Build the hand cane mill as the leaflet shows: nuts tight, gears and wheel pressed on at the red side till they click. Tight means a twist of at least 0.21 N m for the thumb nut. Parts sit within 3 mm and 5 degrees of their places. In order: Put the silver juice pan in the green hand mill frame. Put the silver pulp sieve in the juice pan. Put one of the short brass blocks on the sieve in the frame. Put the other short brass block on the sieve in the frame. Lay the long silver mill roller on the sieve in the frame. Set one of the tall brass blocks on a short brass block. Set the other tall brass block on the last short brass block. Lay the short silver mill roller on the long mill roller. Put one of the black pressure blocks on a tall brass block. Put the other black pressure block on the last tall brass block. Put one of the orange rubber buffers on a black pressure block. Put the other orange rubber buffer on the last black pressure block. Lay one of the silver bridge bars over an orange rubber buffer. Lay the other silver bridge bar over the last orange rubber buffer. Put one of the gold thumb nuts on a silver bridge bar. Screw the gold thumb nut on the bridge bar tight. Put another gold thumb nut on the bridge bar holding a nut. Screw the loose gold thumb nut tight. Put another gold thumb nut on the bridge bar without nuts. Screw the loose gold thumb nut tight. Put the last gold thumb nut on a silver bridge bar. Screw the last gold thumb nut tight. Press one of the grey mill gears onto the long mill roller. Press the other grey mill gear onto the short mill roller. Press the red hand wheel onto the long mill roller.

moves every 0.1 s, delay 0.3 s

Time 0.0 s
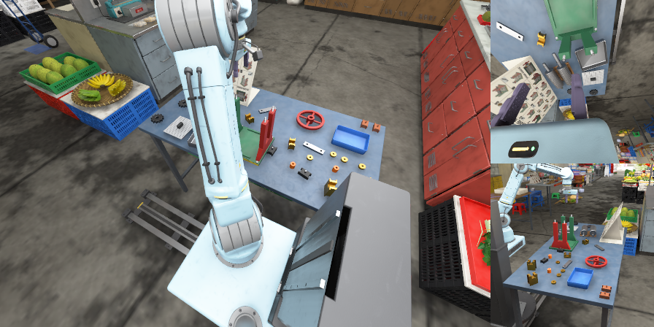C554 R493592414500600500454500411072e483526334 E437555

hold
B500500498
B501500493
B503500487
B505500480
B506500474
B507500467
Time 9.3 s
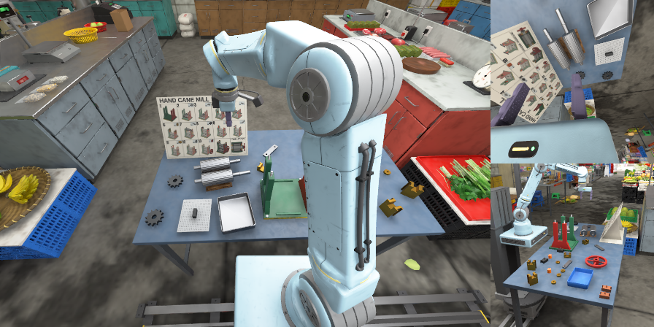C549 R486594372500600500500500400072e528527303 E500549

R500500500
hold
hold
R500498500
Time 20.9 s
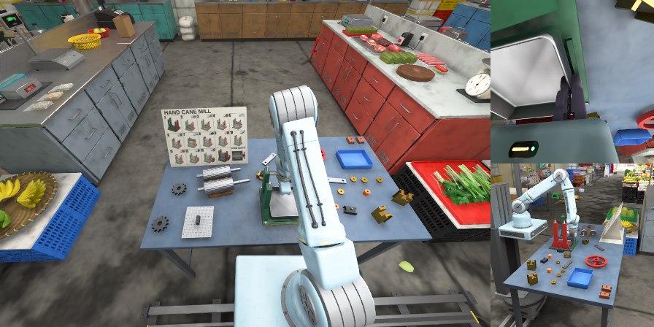C549 R543689372499600500498500600002e528562344 E500549

hold
hold
R500500501
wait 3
R500488500
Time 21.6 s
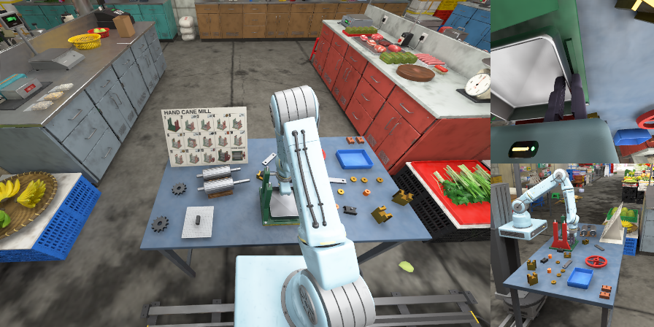C549 R543689372499600501498499600011e529562344 E500549

R500475500500500500517
R499467500
R500464500
R500458500
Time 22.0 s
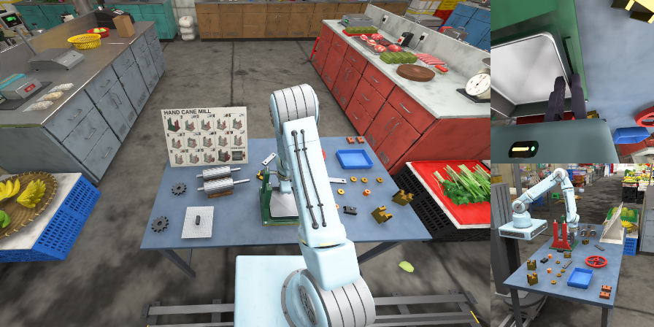C549 R543686372499600501497499600011e528561343 E500549

R500452500
R500450500
R500449500
R500449500
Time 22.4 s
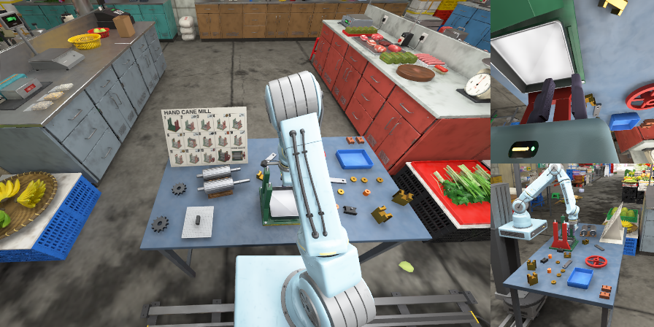C549 R542668372499600501497499600028e524550334 E500549

R499449500499499501500
R495448499499494500500
R488448496500489500500
R471461488500484500500
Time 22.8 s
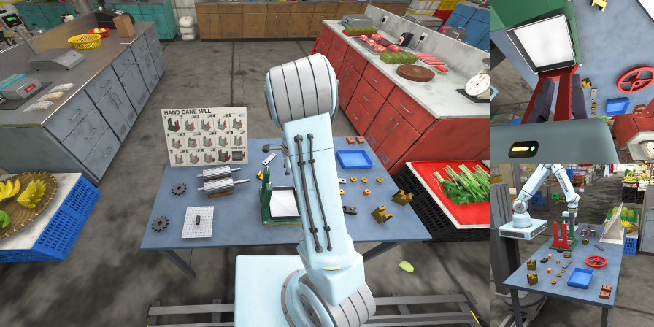C549 R542646372499600501497499600028e522538320 E500549

R455477482500480500500
R446496478500478499500
R445510477500478499500
R445520478500477500500
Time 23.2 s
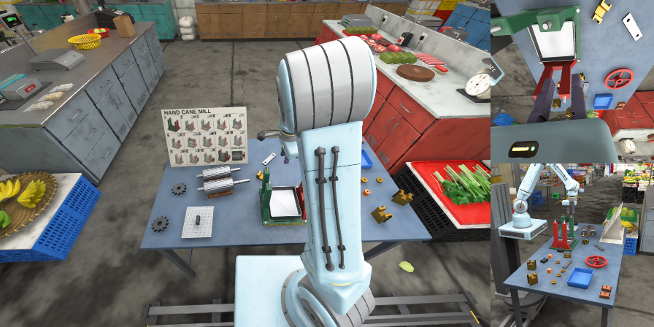C549 R534627369499600500479500598028e523529305 E500549

R447525479500476500500
R449528478500475500500
R449530478500474500500
R450530479500475500500
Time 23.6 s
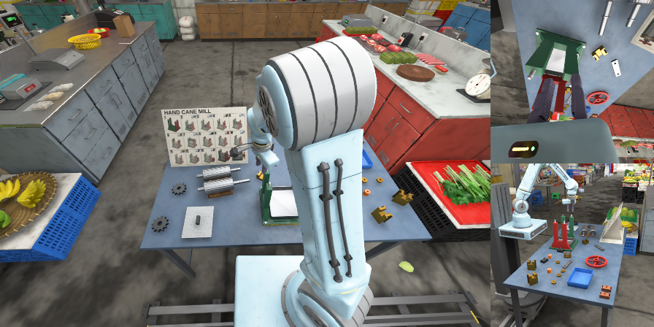C549 R510632359499600500447500585028e518527297 E500549

R450530480500475500500
R450530479500475500500
R450530479500476500500
R450530479500477500500
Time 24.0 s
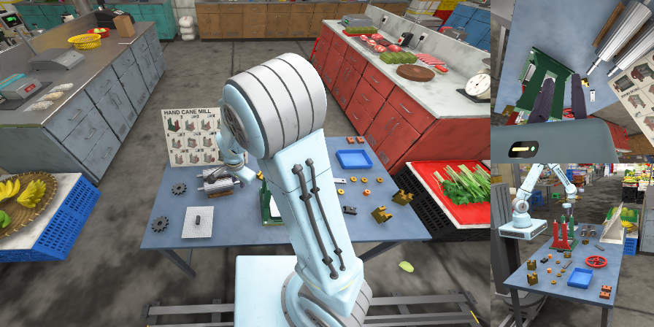C549 R488645350500600500420500559028e508531299 E500549

R451531480500478500500
R452532480500479500500
R456533482500481501500
R466533486500485501500
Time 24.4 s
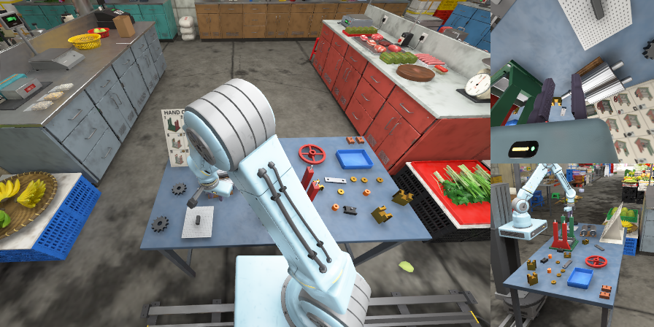C549 R466658341500600500404500527028e495539301 E500549

R478531490500489500500
R489523495500494500500
R496515499
R499508500
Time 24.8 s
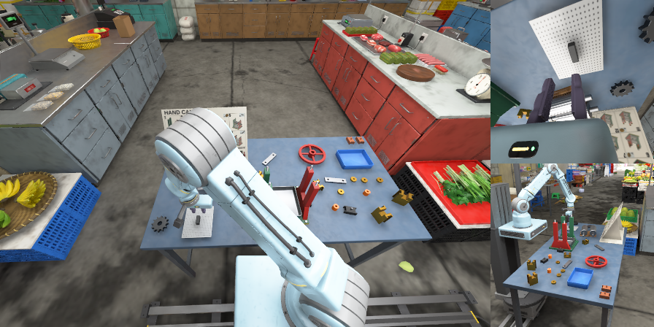C549 R450673334500600500400500502028e482551303 E500549

R500503500500499500500
hold
hold
hold
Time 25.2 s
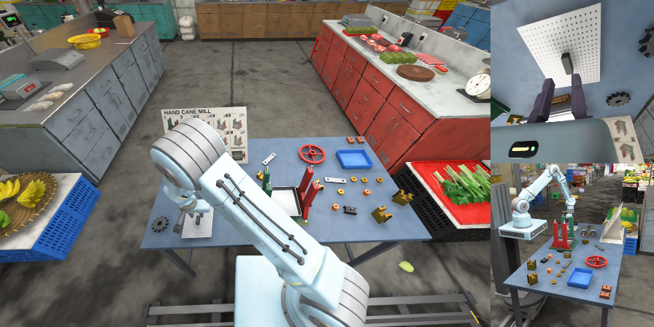C549 R448679333500600499400500498028e477557304 E500549

R500510500
R500521500501500501500
R500525500
R501522500
R500516501
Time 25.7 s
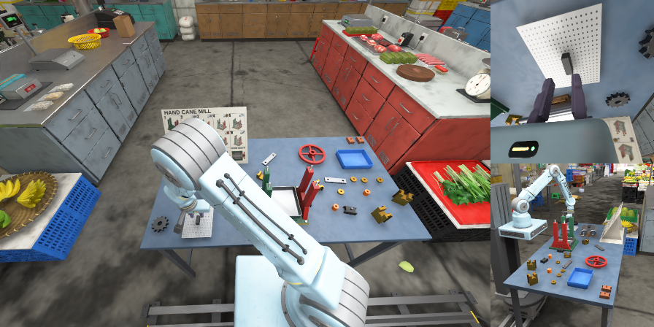C549 R448680333500600500400500497028e477558305 E500549

R500512501
hold
R500502499
hold
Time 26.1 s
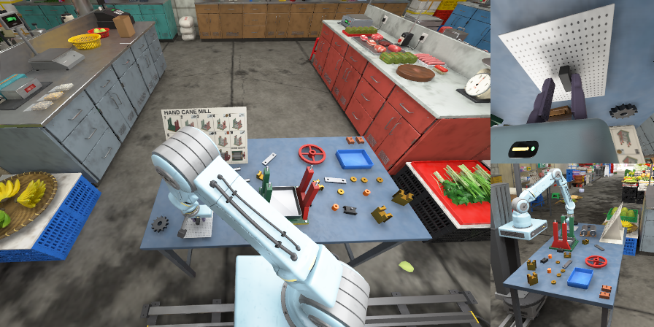C549 R448689333500600500400500497028e474564308 E500549

R500500499500499500479
hold
R500500500500500500500
hold
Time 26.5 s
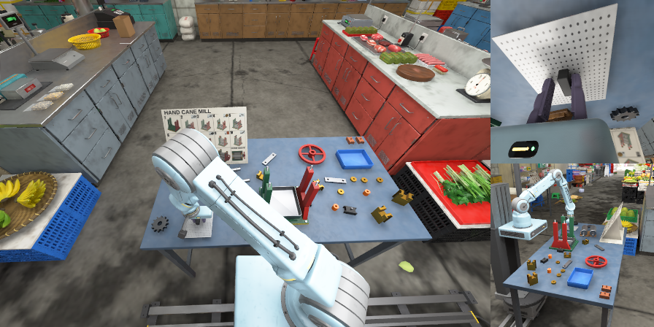C549 R448691333500600500400500497028e473566309 E500549

hold
hold
R500495500
R500486500
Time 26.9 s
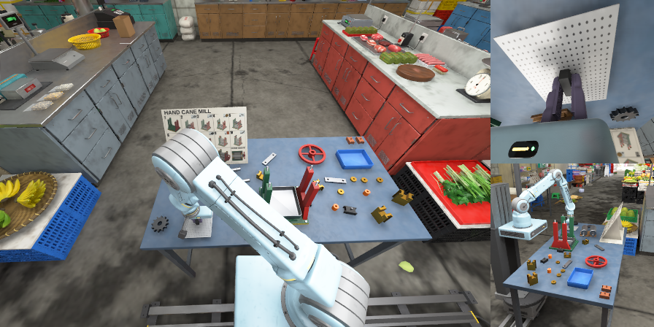C549 R448691333500600500400500497013e473566309 E500549

R500480500
R500480500
R500485501
R500489501
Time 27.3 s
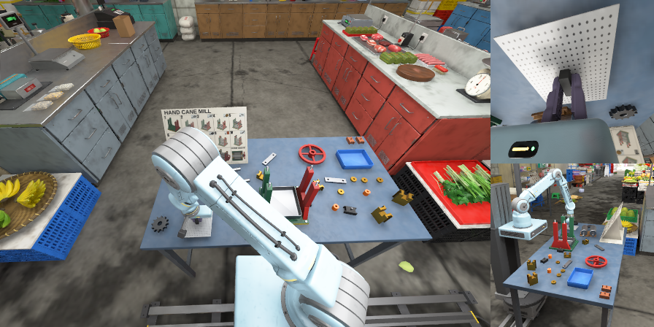C549 R448688333499600500400499497013e474563308 E500549

R500494500
hold
hold
hold
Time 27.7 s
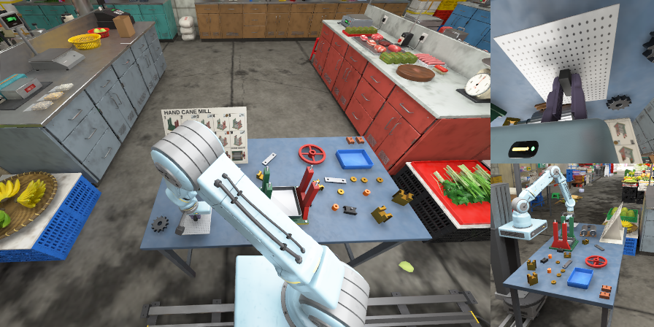C549 R448681333499600500400499497013e476559305 E500549

R500486500
R501470500
R503456500
R506450501
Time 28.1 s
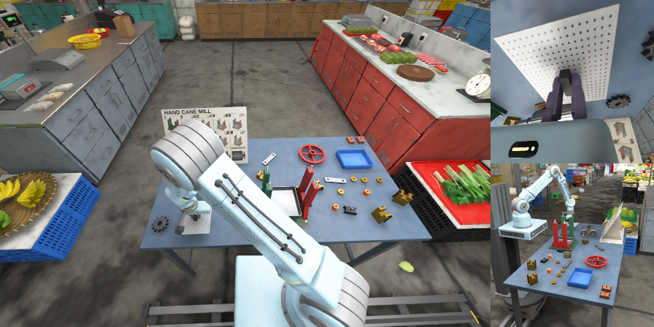C549 R448681333500600500400500497013e477558305 E500549

R516446504
R526447506e534466483
R536451509
R542457509
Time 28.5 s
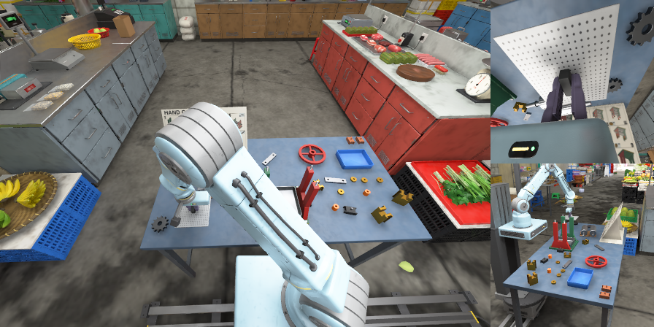C549 R450661333499600501400499497013e484547299 E500549

R549463511
R552468512500501499500
R555473513
R556477513
